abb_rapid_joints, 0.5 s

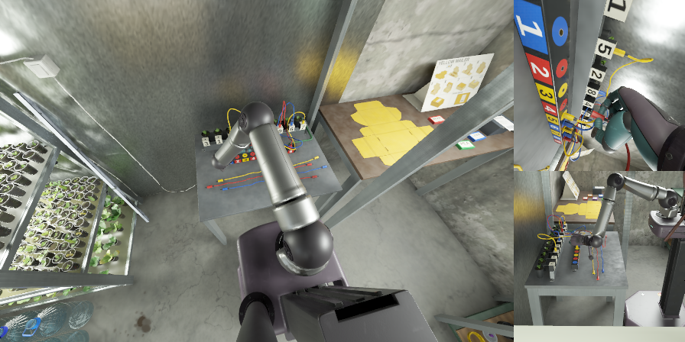R joints -9 73 22 85 64 -81 -106, 626 28 113, 9 -92 -37, 100 9 2, 0, tips 19 36 106, 18 57 108, 7 45 63, -10 43 56, -22 42 50. Torso joints 743. Base. Head -12 58. Camera 11 140 854, 52 -11 -85, -21 -98 0
MoveAbsJ [-9.5,72.5,21.5,85.1,64.3,-81.1,-106.3], vmax, fine, tool0;
g_MoveTo 0.0;
Set_thumb [18.6,36.2,105.9];
Set_index [18.4,57.1,107.9];
Set_middle [6.6,44.8,62.7];
Set_ring [-9.8,43.2,56.1];
Set_little [-22.1,41.8,50.5];
Set_torso [743.3];
Set_base [0.0,0.0,0.0];
Set_head [-12.4,58.0];

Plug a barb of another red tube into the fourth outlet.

MoveAbsJ [-10.1,78.4,19.3,80.7,62.5,-80.2,-105.8], vmax, fine, tool0;
Set_thumb [20.6,53.6,95.4];
Set_index [22.9,38.0,95.4];
Set_middle [6.6,45.8,60.7];
Set_ring [-10.8,43.7,54.6];
Set_little [-21.9,42.3,49.9];
Set_base [-0.1,0.1,0.0];
